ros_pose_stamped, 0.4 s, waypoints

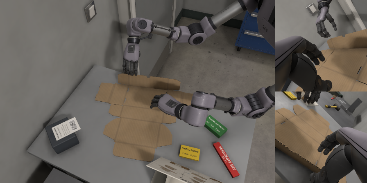R 645 -215 110, 4 8 -100, 40 91 9, 54, tips 15 13 125, 24 81 126, 5 84 125, -14 83 122, -36 84 109. L 582 58 111, 22 -37 -90, -45 79 -43, 48, tips 15 -16 124, 23 -78 126, 5 -78 126, -14 -79 122, -35 -79 110. Base. Camera 799 644 1012, -11 -61 -78, -97 24 -5
right_pose: {position: {x: 0.6449, y: -0.2153, z: 0.1100}, orientation: {x: 0.205, y: 0.978, z: 0.042, w: 0.009}}
right_gripper: {position: 0.0539}
right_thumb: {thumb_x: 0.0152, thumb_y: 0.0135, thumb_z: 0.1247}
right_index: {index_x: 0.0236, index_y: 0.0812, index_z: 0.1255}
right_middle: {middle_x: 0.0050, middle_y: 0.0836, middle_z: 0.1254}
right_ring: {ring_x: -0.0140, ring_y: 0.0834, ring_z: 0.1219}
right_little: {little_x: -0.0358, little_y: 0.0837, little_z: 0.1093}
left_pose: {position: {x: 0.5817, y: 0.0576, z: 0.1114}, orientation: {x: -0.250, y: 0.943, z: -0.212, w: 0.058}}
left_gripper: {position: 0.0475}
left_thumb: {thumb_x: 0.0151, thumb_y: -0.0157, thumb_z: 0.1244}
left_index: {index_x: 0.0233, index_y: -0.0784, index_z: 0.1259}
left_middle: {middle_x: 0.0050, middle_y: -0.0781, middle_z: 0.1255}
left_ring: {ring_x: -0.0136, ring_y: -0.0787, ring_z: 0.1218}
left_little: {little_x: -0.0348, little_y: -0.0790, little_z: 0.1095}
base: {forward: 0.0000, left: 0.0000, turn_left: 0.000}

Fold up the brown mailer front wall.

right_pose: {position: {x: 0.6541, y: -0.2228, z: 0.1148}, orientation: {x: 0.212, y: 0.977, z: 0.021, w: 0.004}}
right_gripper: {position: 0.0360}
right_thumb: {thumb_x: 0.0152, thumb_y: 0.0225, thumb_z: 0.1247}
right_index: {index_x: 0.0230, index_y: 0.0708, index_z: 0.1256}
right_middle: {middle_x: 0.0050, middle_y: 0.0721, middle_z: 0.1253}
right_ring: {ring_x: -0.0130, ring_y: 0.0724, ring_z: 0.1219}
right_little: {little_x: -0.0337, little_y: 0.0729, little_z: 0.1092}
left_pose: {position: {x: 0.5794, y: 0.0608, z: 0.1112}, orientation: {x: -0.251, y: 0.944, z: -0.209, w: 0.056}}
left_gripper: {position: 0.0482}
left_thumb: {thumb_x: 0.0152, thumb_y: -0.0154, thumb_z: 0.1244}
left_index: {index_x: 0.0233, index_y: -0.0786, index_z: 0.1259}
left_middle: {middle_x: 0.0050, middle_y: -0.0783, middle_z: 0.1255}
left_ring: {ring_x: -0.0137, ring_y: -0.0791, ring_z: 0.1218}
left_little: {little_x: -0.0345, little_y: -0.0794, little_z: 0.1095}
base: {forward: 0.0002, left: 0.0000, turn_left: 0.000}
